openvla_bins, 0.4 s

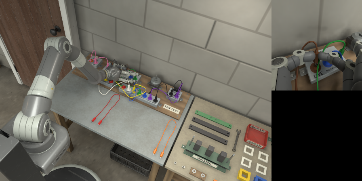R -62 -146 1679, 71 -20 67, 62 62 -47, 5, tips 0 -16 158, 30 95 176, 0 13 161, -30 95 176. Base. Camera 1289, 6 -64 -77

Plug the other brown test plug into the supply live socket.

124 130 126 128 128 128 0 128 128 128 128 128 128 128 128 128 128 128 128 128 128 128
